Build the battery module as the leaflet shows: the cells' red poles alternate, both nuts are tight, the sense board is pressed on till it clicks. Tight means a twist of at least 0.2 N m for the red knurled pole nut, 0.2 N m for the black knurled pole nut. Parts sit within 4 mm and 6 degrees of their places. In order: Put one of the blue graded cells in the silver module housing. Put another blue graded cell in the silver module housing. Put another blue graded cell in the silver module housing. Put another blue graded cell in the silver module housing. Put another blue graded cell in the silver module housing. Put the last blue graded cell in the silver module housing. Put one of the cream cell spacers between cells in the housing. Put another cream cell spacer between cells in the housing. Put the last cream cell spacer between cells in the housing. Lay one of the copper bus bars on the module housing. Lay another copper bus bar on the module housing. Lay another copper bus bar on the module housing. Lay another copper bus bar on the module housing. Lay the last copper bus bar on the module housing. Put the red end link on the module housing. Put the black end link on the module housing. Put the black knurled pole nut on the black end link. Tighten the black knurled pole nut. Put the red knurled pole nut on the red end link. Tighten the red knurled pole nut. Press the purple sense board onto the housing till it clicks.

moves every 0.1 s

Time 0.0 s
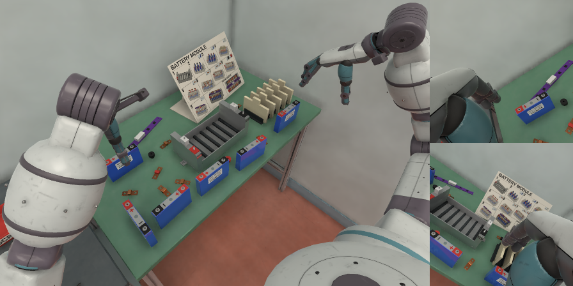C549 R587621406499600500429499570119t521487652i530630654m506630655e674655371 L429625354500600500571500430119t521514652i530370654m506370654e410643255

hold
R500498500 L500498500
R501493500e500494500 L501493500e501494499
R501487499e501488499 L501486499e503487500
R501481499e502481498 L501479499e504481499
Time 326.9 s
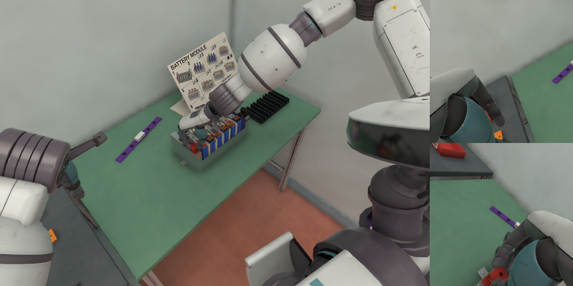C549 R478673399499600499406500535015t521541652i534576655m508577654e592549405 L414627323500600500577500436011t522464653i523419655m509446593e424610196

R501501499501506499500
R501501499500507500500
R501501499500507500500
R501501499501507500500
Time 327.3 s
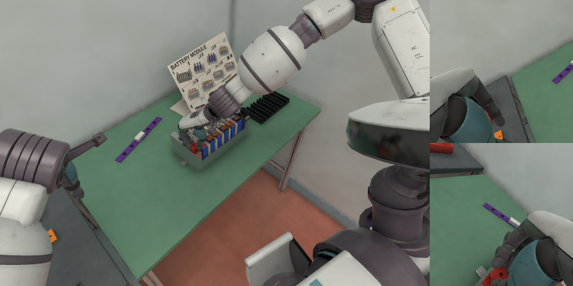C549 R478673399499600499410500544015t521541652i534576655m508577654e593550406 L414627323500600500577500436011t522464653i523419655m509446593e424610196

R501501499501519499500e492504500
R500501499500538499500e477502494
R500501499501552499500e461499486
R500501500501557498500e449499479
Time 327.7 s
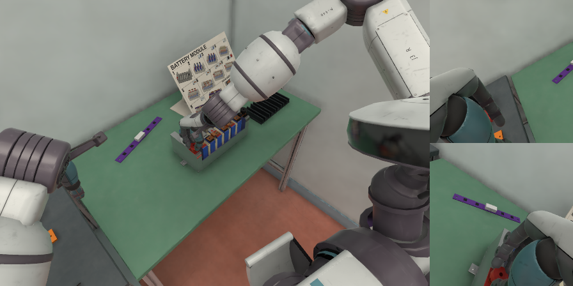C549 R478673399499600499440500580015t521541652i534576655m508577654e585551404 L414627323500600500577500436011t522464653i523419655m509446593e424610196

R499501500501559498500e444502475
R500501501501560498500
R500501501502558498500
R500501501501555497500e463530494
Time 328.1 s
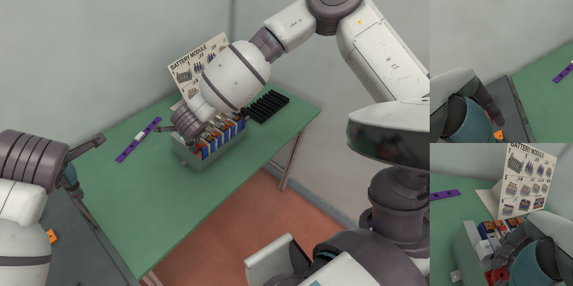C549 R477673399498600499518501598015t516540652i534574654m508578654e565555396 L414627322500600500577500436011t522464653i523419655m509446593e424610196

R501501500501553498500t512521494m500489496e473547507
R502501500500553498500e481552512
R502501500500551498500t516520494e485549510
R502501498500542498500t519521494m499487495e488539506
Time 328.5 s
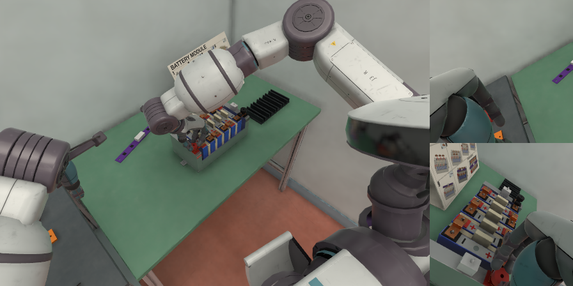C549 R477673399498600500580502560015t512540652i534573654m509578654e557573399 L414627323500600500577500436011t522464653i523419655m509446593e424609196

R501502498500531498500e485508492
R501503498500524498500e476469469
R501502499500516499500e476461465
R501502498500508499500
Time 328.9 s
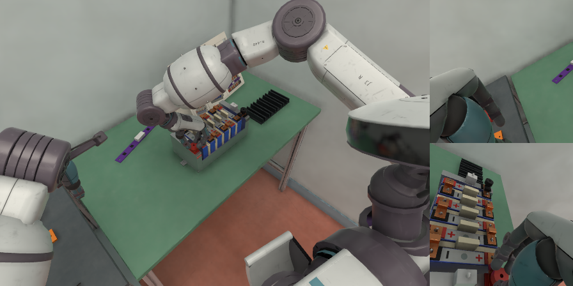C549 R477673399499600500596501529015t517540652i534572654m509578654e549567391 L414627323500600500577500436011t522464653i523419655m509446593e424610196

hold
Rt515521493i496489496
R502502498500501500500t513520494i497490497m499489496
Rt507509498i499496498m500495498
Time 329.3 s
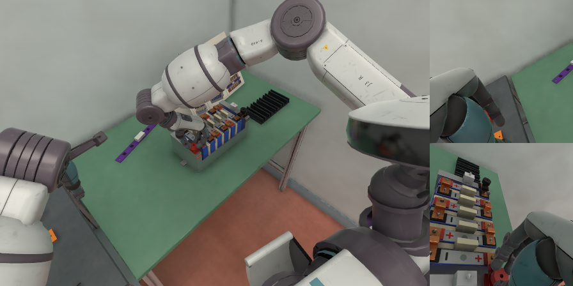C549 R477673399499600500596501527015t517540652i534572654m509578654e549566390 L414627323500600500577500436011t522464653i523419655m509446593e424610196

Rt501500500i501500500m501500500
R501501498t500499500i500501500m500501500
Ri499501500
Rt501500500i499502500m499501500
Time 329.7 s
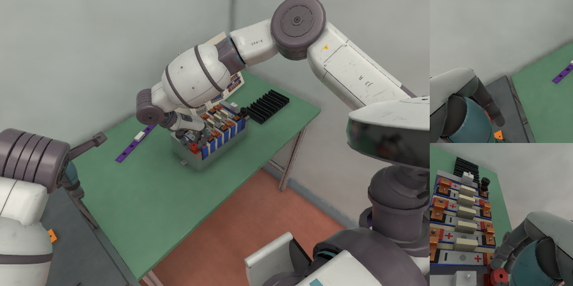C549 R477673399499600500596501527018t516538652i535573654m509580655e549566390 L414627323500600500577500436011t522464653i523419655m509446593e424610196

Rt502499500i499503500m500502500
R501501498t503494500i500508500m500506500
Rt504493500i500510500m500505500
Rt504494501i499509500m500502500
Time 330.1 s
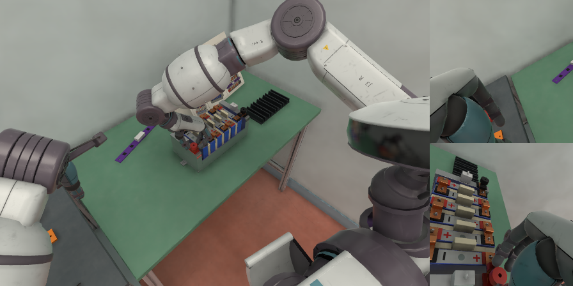C549 R477673399499600500596501526029t519533653i535581654m509585655e549566390 L414627322500600500577500436011t522464653i523419655m509446593e424610196

Rt502499501i499503501m500499500
hold
Li500501499
Ri500499500 Lt500502500i500497500m500500501
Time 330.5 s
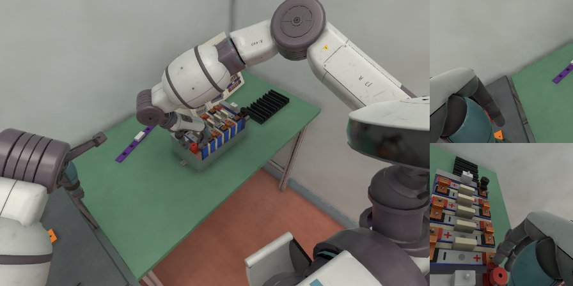C549 R477673399499600500596501526032t521532654i534584655m509584655e549566390 L414627323500600500577500436011t522464653i523420655m509446593e424610196

Lt499513502i500484502m499501514
Lt499529503i502473503m498484541
Lt500541499i506463500m498449556
Lt501532497i506472498m501427542
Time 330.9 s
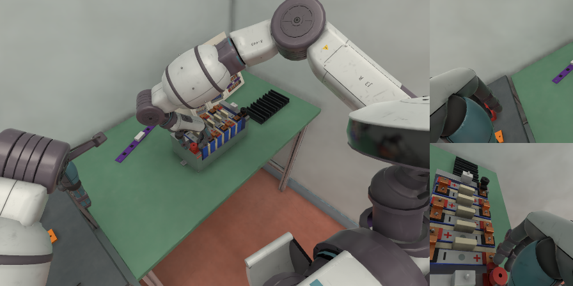C549 R477673399499600500596501527032t521532654i534584655m509584655e549566390 L414627322500600500577500436081t521500655i527384657m506413648e424610196

Lt501521496i508480496m502443517
Lm502472501
Lm501492499
Lt500499500i501501500m501499499
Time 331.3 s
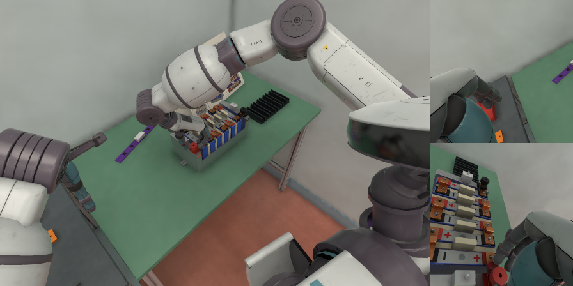C549 R477673399499600500596501527032t521532654i534584655m509584655e549566390 L414627322500600500577500436119t522513652i533371654m509371655e424610196

R501493500 L500504507t500495501i501505501m500504500
R502482501e509495505 L499510517500499500500t500492501i500508500m500508500
R512475506500496500500e523495516 L499517530500498500500t500490501i500509500m500510500
R528476513499490500500e538492525 L499524540500498500500t499490500i500509500m500510500
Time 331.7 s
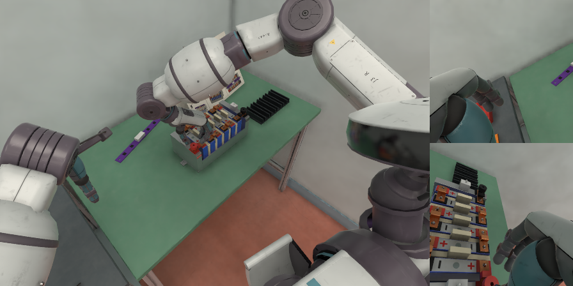C549 R480666400499600500595501530031t521532654i534584655m509584655e553565393 L414632331501600500578500437101t522503653i533382655m509380654e422607201

R541481520499485500500 L500527547500498501500t499490500i500510500m500510500
R548484522500484500500 L500528549500497501500t500490500i500510500m500511500
R550487521500483500500 L499528549500497501500t500489500i500511500m500511500
R549486520500483500500e554476513 L498529548501497500500t500489500i500510500m500511500
